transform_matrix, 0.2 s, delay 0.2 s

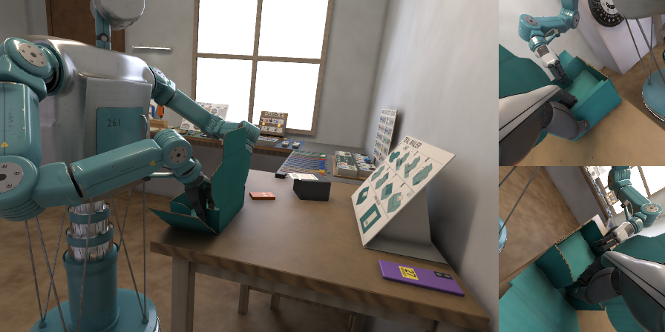R 463 -94 840, 26 0 -96, -1 100 0, 0, tips 16 41 124, 20 54 125, 4 52 125. L 457 115 837, 0 0 -100, -1 100 0, 4, tips 15 -46 122, 22 -64 124, 5 -65 123. Base. Camera 744 -734 1152, -25 94 -23, 96 28 8
right matrix: -0.965 -0.005 0.262 0.463 -0.006 1.000 -0.001 -0.094 -0.262 -0.003 -0.965 0.840; gripper: 0.000; thumb: 0.016 0.041 0.124; index: 0.020 0.054 0.125; middle: 0.004 0.052 0.125
left matrix: -1.000 -0.007 -0.001 0.457 -0.007 1.000 -0.003 0.115 0.001 -0.003 -1.000 0.837; gripper: 0.004; thumb: 0.015 -0.046 0.122; index: 0.022 -0.064 0.124; middle: 0.005 -0.065 0.123
base: 0.000 0.000 0.000

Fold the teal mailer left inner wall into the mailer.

right matrix: -0.965 -0.009 0.261 0.471 -0.010 1.000 -0.003 -0.093 -0.261 -0.006 -0.965 0.835; thumb: 0.018 0.056 0.118; index: 0.020 0.043 0.120; middle: 0.004 0.049 0.124
left matrix: -1.000 -0.008 0.002 0.464 -0.008 1.000 -0.002 0.116 -0.002 -0.002 -1.000 0.835; gripper: 0.000; thumb: 0.017 -0.064 0.112; index: 0.021 -0.051 0.120; middle: 0.005 -0.059 0.121
